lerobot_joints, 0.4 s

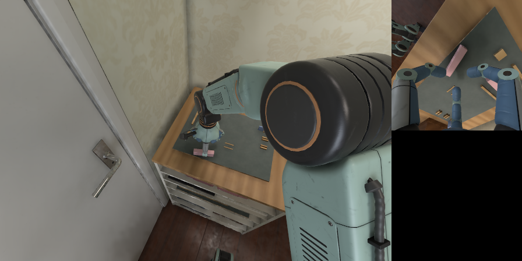R joints -38 35 97 -7 42 29, 398 329 76, 1 0 -100, 97 25 1, 43, tips 0 -30 133, 25 14 133, -26 14 133. Torso joints 279. Base. Camera 40 236 699, 54 20 -82, 36 -93 0
{"j1.pos": -38.4, "j2.pos": 35.3, "j3.pos": 97.0, "j4.pos": -7.5, "j5.pos": 41.5, "j6.pos": 29.5, "grip.pos": 30, "thumb_x.pos": 0.0, "thumb_y.pos": -29.8, "thumb_z.pos": 132.8, "index_x.pos": 25.2, "index_y.pos": 14.4, "index_z.pos": 132.5, "middle_x.pos": -25.6, "middle_y.pos": 14.5, "middle_z.pos": 132.7, "t1.pos": 278.9, "forward.pos": 0.0, "left.pos": 0.0, "turn_left.pos": 0.0}

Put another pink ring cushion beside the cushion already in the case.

{"j1.pos": -38.0, "j2.pos": 38.9, "j3.pos": 97.2, "j4.pos": -7.7, "j5.pos": 38.2, "j6.pos": 30.1, "grip.pos": 30, "thumb_x.pos": 0.0, "thumb_y.pos": -29.6, "thumb_z.pos": 132.8, "index_x.pos": 25.3, "index_y.pos": 14.4, "index_z.pos": 132.4, "middle_x.pos": -24.9, "middle_y.pos": 14.7, "middle_z.pos": 132.6, "t1.pos": 278.9, "forward.pos": 0.0, "left.pos": 0.1, "turn_left.pos": 0.0}
